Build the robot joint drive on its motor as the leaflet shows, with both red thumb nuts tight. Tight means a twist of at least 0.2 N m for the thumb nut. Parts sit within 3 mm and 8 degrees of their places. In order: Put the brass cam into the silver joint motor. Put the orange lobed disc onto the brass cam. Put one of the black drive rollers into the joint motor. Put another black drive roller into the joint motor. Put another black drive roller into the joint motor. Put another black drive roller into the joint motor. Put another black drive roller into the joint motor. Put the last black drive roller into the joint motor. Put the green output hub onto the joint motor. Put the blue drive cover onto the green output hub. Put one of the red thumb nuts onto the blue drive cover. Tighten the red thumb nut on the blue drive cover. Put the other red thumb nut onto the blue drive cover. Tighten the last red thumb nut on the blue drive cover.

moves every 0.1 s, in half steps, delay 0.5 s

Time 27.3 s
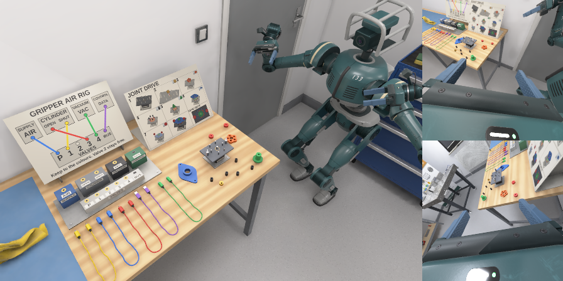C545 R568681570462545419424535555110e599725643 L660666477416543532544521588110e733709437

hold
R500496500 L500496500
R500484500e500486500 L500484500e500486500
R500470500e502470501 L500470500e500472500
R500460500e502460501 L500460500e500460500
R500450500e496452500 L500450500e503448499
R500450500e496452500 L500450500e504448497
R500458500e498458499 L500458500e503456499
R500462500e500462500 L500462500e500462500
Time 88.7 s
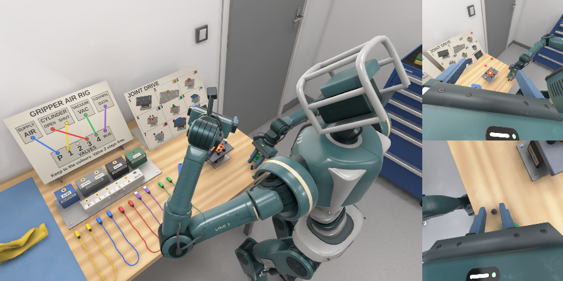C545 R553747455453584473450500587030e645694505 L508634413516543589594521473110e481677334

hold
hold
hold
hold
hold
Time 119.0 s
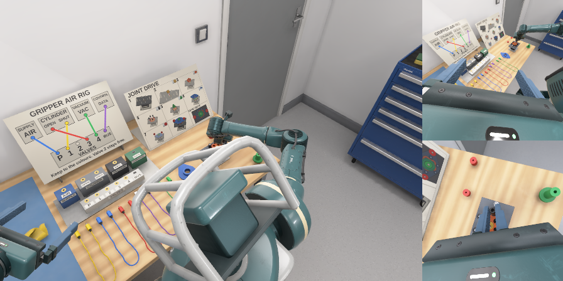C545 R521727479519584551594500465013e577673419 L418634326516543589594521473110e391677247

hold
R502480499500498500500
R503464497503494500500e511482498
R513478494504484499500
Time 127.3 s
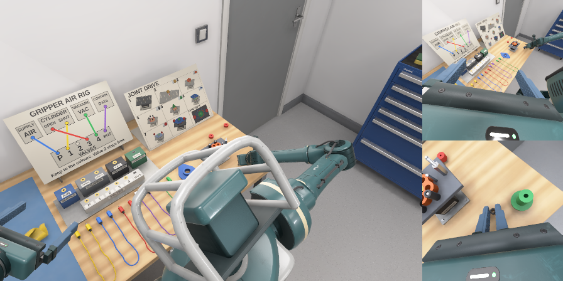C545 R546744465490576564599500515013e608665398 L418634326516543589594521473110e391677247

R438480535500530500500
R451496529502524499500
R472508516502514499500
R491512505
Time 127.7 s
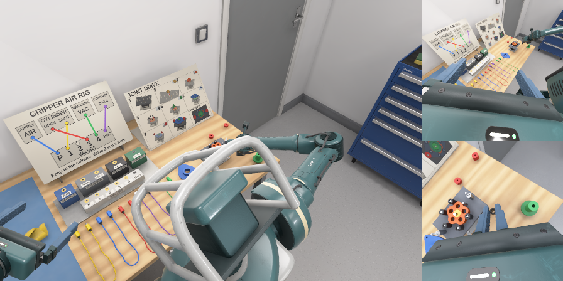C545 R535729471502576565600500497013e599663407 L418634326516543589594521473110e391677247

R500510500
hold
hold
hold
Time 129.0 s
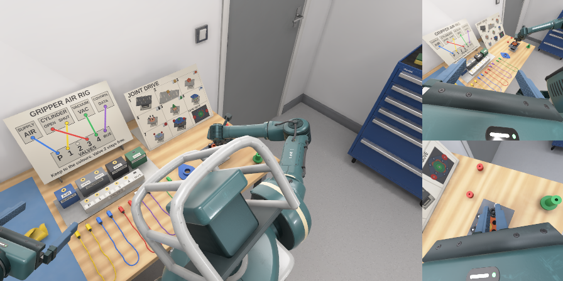C545 R521728479518576562596500473013e577661419 L418634326516543589594521473110e391677247

hold
R499514493
R498502494
R498488494
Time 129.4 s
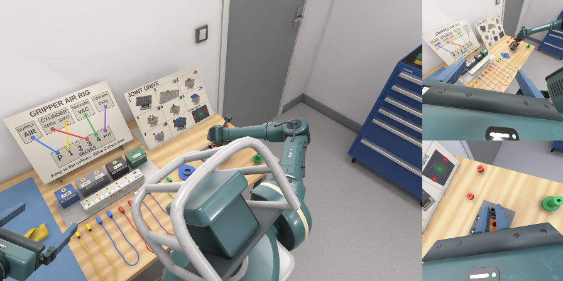C545 R521729480518574565596500473013e577662420 L418634325516543589594521473110e391677247

R498476494
R500480500
R501496502
hold
hold
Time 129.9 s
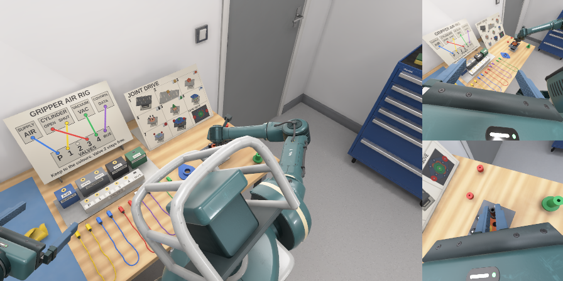C545 R521729480518575563596500473013e577662420 L418634326516543589594521473110e391677247

hold
R502480499500498500500
R503464497503492500500
R512478492504482499500
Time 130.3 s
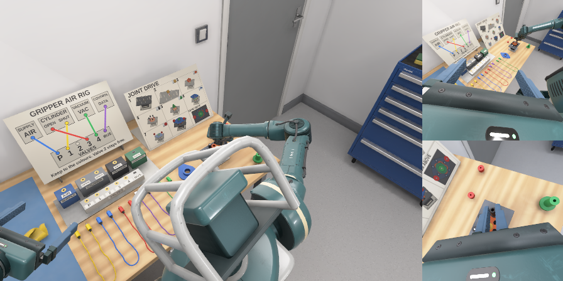C545 R521726480517576562596500473013e578661419 L418634326516543589594521473110e391677247

R519504489506472500500
R522514486508466501500
R522516483508464501500
R520516483507464499500
R520514483507464502500
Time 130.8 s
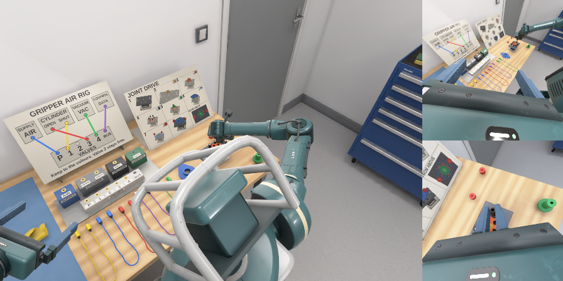C545 R521722479516576563597500476013e580660418 L418634326516543589594521473110e391677247

R520514483507466502500
R521516482507466502500
R521516482508464503500
R520516480507464505500
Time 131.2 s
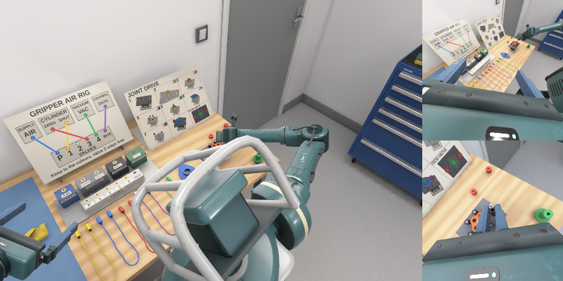C545 R525723477503572569600500496013e593662412 L418634326516543589594521472110e391677247

R520524480507466505500
R521534482508466506500
R523542480508466506500
R521542479507464505500
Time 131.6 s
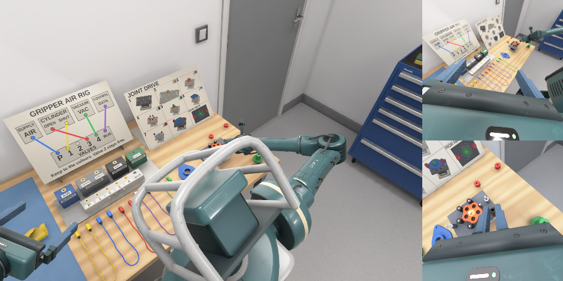C545 R530726473484568571597499523013e604664403 L418634326516543589594521473110e391677247

R521542479505464506500
R519542479504468507500
R513536484502476506500
R509532489501486502500
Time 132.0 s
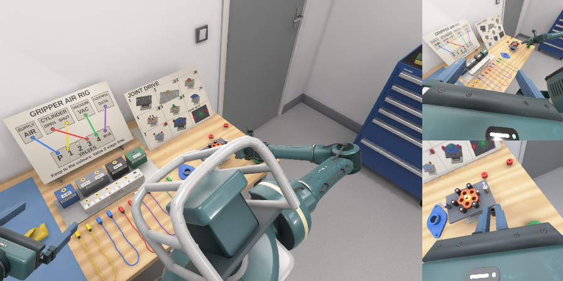C545 R535732468460562568586500551013e612664393 L418634326516543589594521473110e391677247

R505524496501494502500
R502510499e498502504
hold
hold
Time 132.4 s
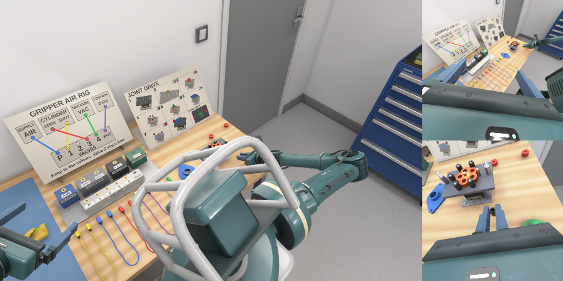C545 R539741464441557557570500571013e616668388 L418634326516543589594521473110e391677247

hold
hold
R500504500500498500500
R500510500e492492512
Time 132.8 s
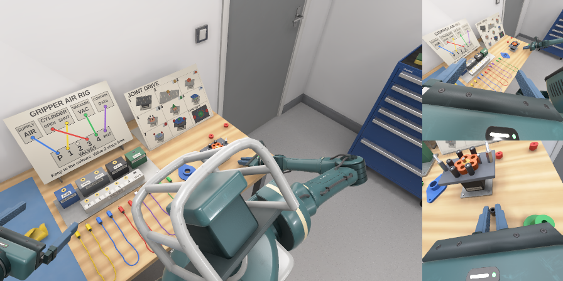C545 R540746463437556554565500576013e616671388 L418634326516543589594521473110e391677246

R500512500502500499500e490490516
R501510502502502499500e491492513
R501506502
hold
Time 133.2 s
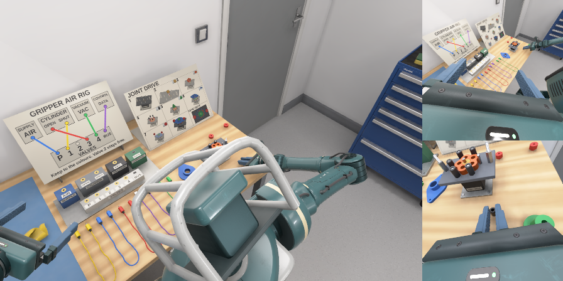C545 R540746462437556554565500576013e615670388 L418634326516543589594521473110e391677247

hold
hold
R500500500500500500511
hold
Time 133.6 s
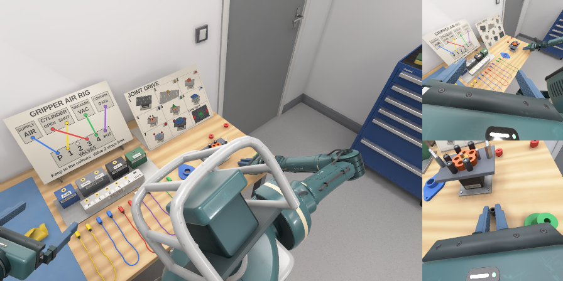C545 R540749462437556554565500576013e614668391 L418634326516543589594521473110e391677247

hold
hold
hold
hold
R499478498
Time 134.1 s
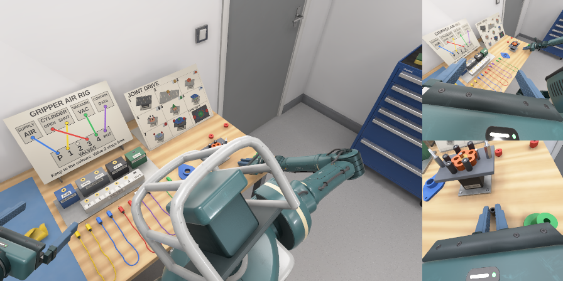C545 R540749462437556554565500576014e613668392 L418634326516543589594521473110e391677247

R500458500500502500500
R507464505500508497500
R504484505497512497500
R493496498495512497500e512540474
R490498495495510497500e504522489
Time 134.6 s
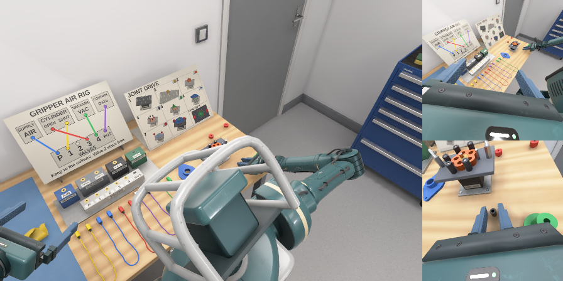C545 R540748462437556554565500576024e613668392 L418634326516543589594521473110e391677247

R497496500495514497506e502514493
R501496502492524494500e499518496
R503498503491532492500
R503498503491534492500
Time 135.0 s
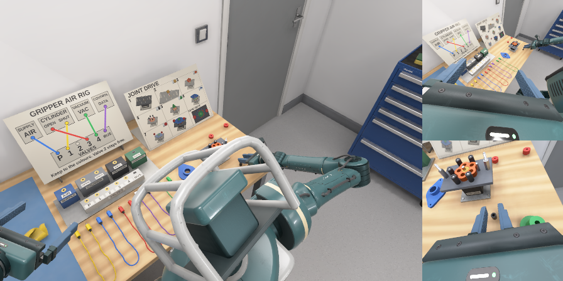C545 R541742463441557557569499573024e617670386 L418634326516543589594521473110e391677247

R501496502489534491500
R501496502488534492500
R501498502488534495500e474468544
R503498500488534495500
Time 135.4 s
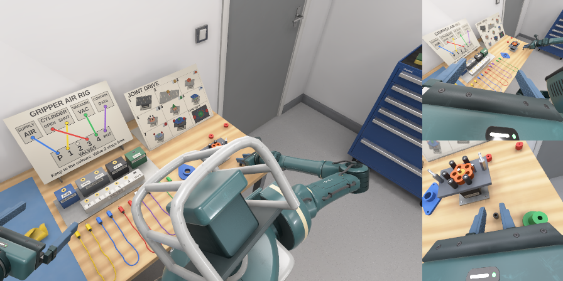C545 R541741463453563562580500561030e618675383 L418634326516543589594521473110e391677247

R502500499488532495500
R502510499492524497500
R500518500496514498500
R500514500497506500500
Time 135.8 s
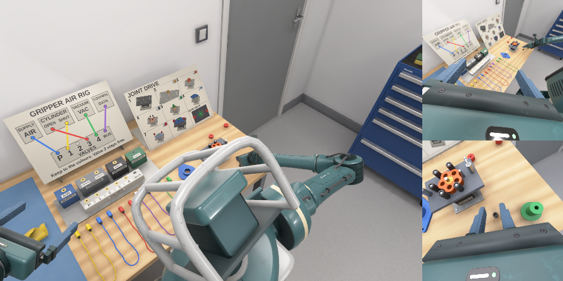C545 R541740463473570566592500538030e614672389 L418634326516543589594521473110e391677247

hold
hold
R500502500
R500514500
